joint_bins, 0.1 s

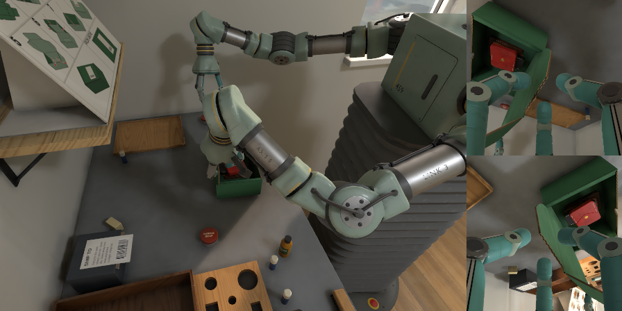R joints 72 20 -30 45 111 -136 -66, 651 -233 214, -2 36 -93, -64 71 29, 34, tips 0 -25 146, 22 12 146, -22 13 146. L joints 64 20 -41 78 112 -128 -26, 604 102 215, 8 -35 -93, 41 86 -29, 33, tips 0 23 147, 22 -13 146, -21 -12 147. Torso joints 446. Base. Camera 589 594 696, -3 -74 -67, -100 3 2

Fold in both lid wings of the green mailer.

125 128 128 131 127 130 128 48 128 129 128 126 127 128 130 127 128 126 127 128 128 125 130 126 42 128 126 128 126 129 128 130 129 128 128 128 128 128
